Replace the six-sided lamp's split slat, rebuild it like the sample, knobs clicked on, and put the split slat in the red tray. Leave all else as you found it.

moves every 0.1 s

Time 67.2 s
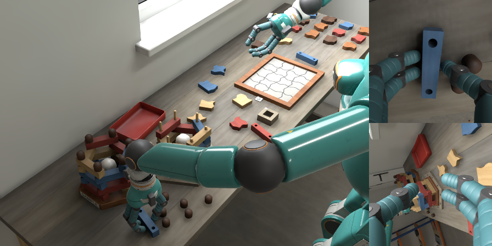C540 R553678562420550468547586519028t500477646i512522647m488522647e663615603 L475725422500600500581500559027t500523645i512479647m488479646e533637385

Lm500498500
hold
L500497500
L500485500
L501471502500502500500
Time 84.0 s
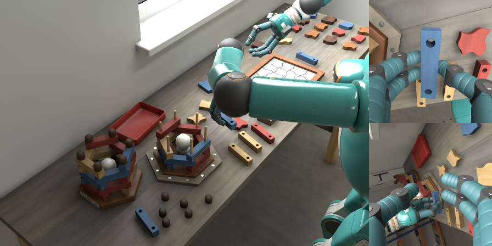C540 R553678562420550468547586519028t500477646i512522647m488522647e663615603 L531711507500600499582500558014t500515644i512483646m488484646e526635434

L502542502t500483493i500514495
L500527500
L500514499
hold
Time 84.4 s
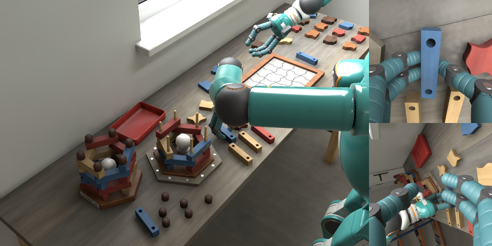C540 R553678562420550468547586519028t500477646i512522647m488522647e663615603 L532724507500600499581500558015t500515645i512484646m488484646e527643436

L500501500t500484493i500513495m500513495
L500501500i500512495
Lt500485493
Lt500489496i500509497m500510497
Lt500496499i500503499m500503499
Lt500501500i500499500m500499500
Lt500502500i500498500m500498500
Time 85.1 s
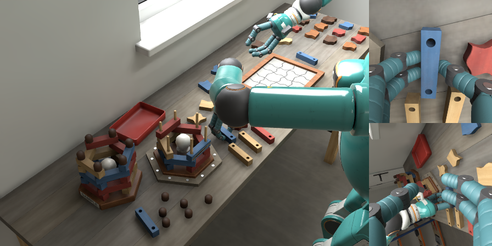C540 R553678562420550468547586519028t500477646i512522647m488522647e663615603 L532724507500600500582500558018t500517645i512482646m488482646e527643436

Lt500503500i500497500m500497500
Lt500504500i500496500m500496500
Lt500505500m500496500
Lm500496500
Lt500504500i500498500
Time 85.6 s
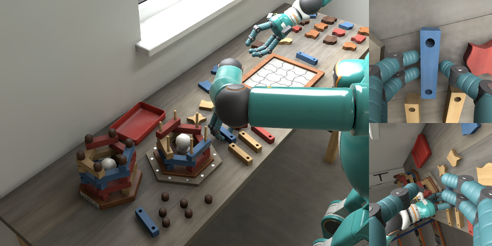C540 R553678562420550468547586519028t500477646i512522647m488522647e663615603 L532725507500600500582500558025t500520645i512479646m488479646e527643436

hold
L500498500m500498500
L500486500
L499470500500499500500t500500501i500501501m500501501
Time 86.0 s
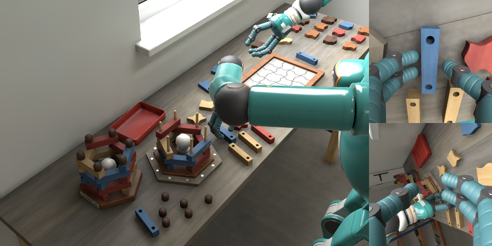C540 R553678562420550468547586519028t500477646i512522647m488522647e663615603 L531720507500600500581500558029t500523645i512477646m488476646e527642436

L498454498500495500500t500495499i500504499m500505499
L496444494500489500500t500499500i500502500m500502500
L490443485500478500500t500492497i500507498m500507498e497465480
L486448478500467500500t500502501i500499501m500500501e498467474
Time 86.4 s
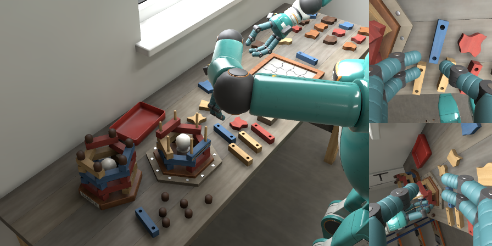C540 R553678562420550468547586519028t500477646i512522647m488522647e663615603 L528697503500600500565500576019t500518644i512482645m488481645e526629430

L483459473500460500500m500499501e499474471
L482471471500456500500
L481481470500455500500
L481486470500455500500
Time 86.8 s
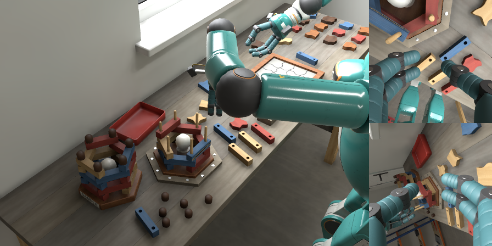C540 R553678562420550468547586519028t500477646i512522647m488522647e663615603 L521686490500600500506500600026t500522645i512479647m488480647e526620417

L481491470500454500500
L481495470500454500500
L481498470500455500500e505493475
L483500472500458500500
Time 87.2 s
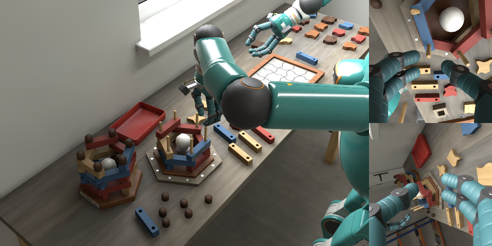C540 R553678562420550468547586519028t500477646i512522647m488522647e663615603 L513683477500600500442500581026t500522645i512479647m488479647e528617405

L487504478500468500500
L491508486500479500500
L495506494500489500500
hold
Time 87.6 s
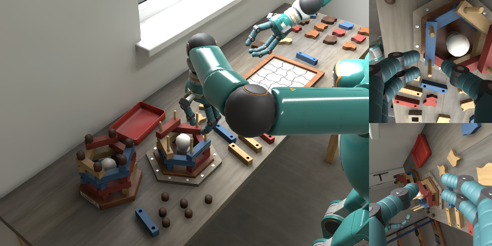C540 R553678562420550468547586519028t500477646i512522647m488522647e663615603 L509686472500600500422500562026t500522645i512479647m488479647e529617400

hold
hold
L500515500
L500532500
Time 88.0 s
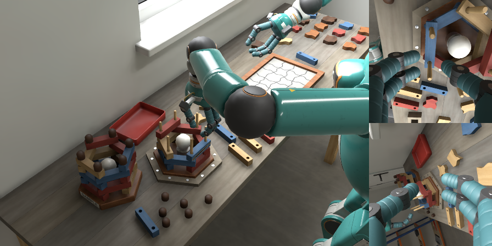C540 R553678562420550468547586519028t500477646i512522647m488522647e663615603 L510690472500600500422500562026t500522645i512479647m488479647e529618400

L499543499
L499543500i500501500m500501500
L500532500t500499500
L501517500
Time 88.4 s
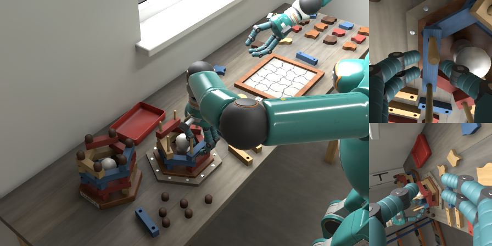C540 R553678562420550468547586519028t500477646i512522647m488522647e663615603 L509705472500600500422500562025t500522645i512480647m488480647e527627401

L500506500
hold
hold
Lt500496500i500504500m500504500
Li500505500m500505500
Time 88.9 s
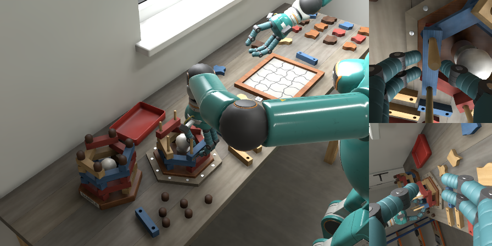C540 R553678562420550468547586519028t500477646i512522647m488522647e663615603 L509706472500600500422500562021t500519645i512482647m488482647e527627402

Lt500499500i500501500m500501500
Lt500491497i500507498m500507498
Lt500481491i500515494m500515494
Lt500475488i500520492m500520492
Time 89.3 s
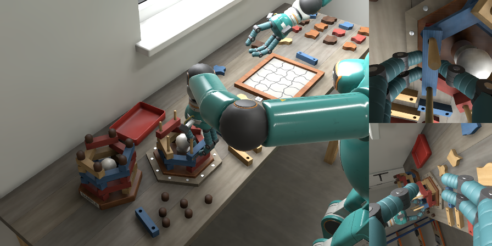C540 R553678562420550468547586519028t500477646i512522647m488522647e663615603 L509706472500600500422500562015t500516644i512484646m488484646e527627402

L500498500t500479489i500517492m500518492
L500489500t500480491i500517493m500517493
L500479500t500481491i500516493
L500471500i500516494e502482498
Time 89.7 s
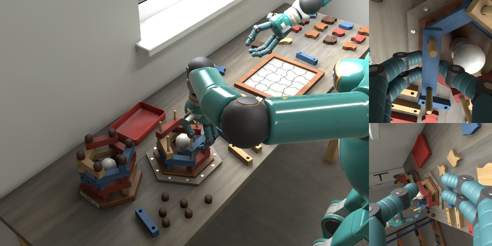C540 R553678562420550468547586519028t500477646i512522647m488522647e663615603 L509700472500600500422500562014t500516644i512485646m488485646e528625401

L500466500t500481492m500516494
L500464500i500515494
L500465500t500482492
L501472500m500515494
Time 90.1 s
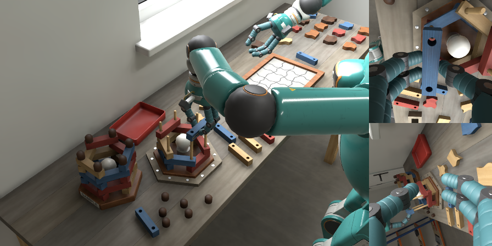C540 R553678562420550468547586519028t500477646i512522647m488522647e663615603 L509685472500600500422500562014t500516644i512485646m488485646e529618400

L500479501t500483492i500514494
L500490500t500484493m500514494
hold
L500500500i500513495
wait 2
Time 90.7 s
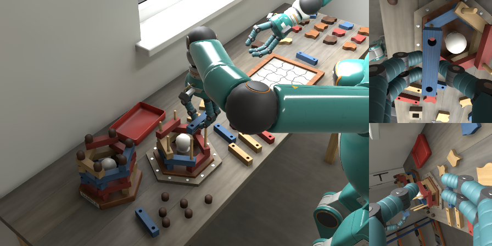C540 R553678562420550468547586519028t500477646i512522647m488522647e663615603 L509681472500600500422500562014t500516644i512485646m488485646e529615399

B501498494
B502494482
B504489469
B505484458
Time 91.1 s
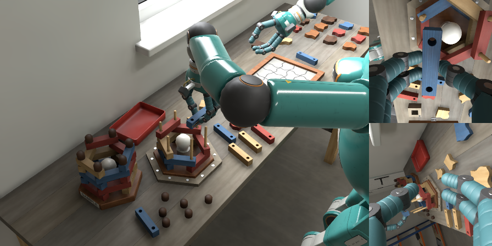C540 R558678568418550472548586516028t500477646i512522647m488522647e670615604 L510681480500600500425500566014t500516644i512485646m488485646e526615408

B506481448
B507478439
B508475432
B508473427
